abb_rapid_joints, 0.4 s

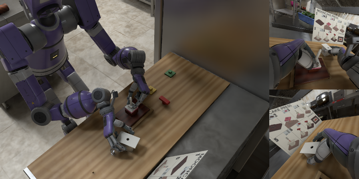R joints 60 10 -44 100 -30 -87 131, 629 -73 58, 79 26 -56, 31 -95 0, 69, tips 15 5 124, 24 89 125, 6 89 125, -10 40 66. L joints 47 15 -6 117 45 -74 41, 531 62 90, 3 -76 -65, -100 -4 -1, 8, tips 16 -30 124, 15 -61 126, 7 -44 63, -10 -42 56. Torso joints 365. Base. Camera 1040 -403 973, -48 46 -75, 73 68 -5
T_ROB_R: MoveAbsJ [60.4,10.4,-44.3,100.1,-30.1,-87.2,130.6], vmax, fine, tool0;
T_ROB_R: g_MoveTo 68.8;
T_ROB_R: Set_thumb [14.9,5.2,124.3];
T_ROB_R: Set_index [23.9,89.2,125.5];
T_ROB_R: Set_middle [5.9,88.7,125.1];
T_ROB_R: Set_ring [-9.8,40.2,66.4];
T_ROB_L: MoveAbsJ [46.6,15.3,-6.3,116.8,45.3,-74.4,41.0], vmax, fine, tool0;
T_ROB_L: g_MoveTo 7.7;
T_ROB_L: Set_thumb [16.0,-29.8,124.4];
T_ROB_L: Set_index [15.4,-60.9,125.6];
T_ROB_L: Set_middle [6.5,-44.1,63.4];
T_ROB_L: Set_ring [-10.0,-42.1,55.9];
Set_torso [364.6];
Set_base [0.0,0.0,0.0];

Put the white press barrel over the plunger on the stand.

T_ROB_R: g_MoveTo 59.0;
T_ROB_R: Set_thumb [14.9,10.4,124.3];
T_ROB_R: Set_index [23.9,84.2,125.5];
T_ROB_R: Set_middle [5.9,83.4,125.1];
T_ROB_R: Set_ring [-9.8,39.5,65.8];
T_ROB_L: MoveAbsJ [46.7,15.3,-6.3,116.8,45.3,-74.6,41.2], vmax, fine, tool0;
T_ROB_L: g_MoveTo 0.0;
T_ROB_L: Set_thumb [17.4,-49.2,118.2];
T_ROB_L: Set_index [18.7,-41.2,118.3];
T_ROB_L: Set_middle [6.4,-44.1,63.9];
T_ROB_L: Set_ring [-10.0,-41.9,56.3];
Set_base [-0.1,0.0,0.0];
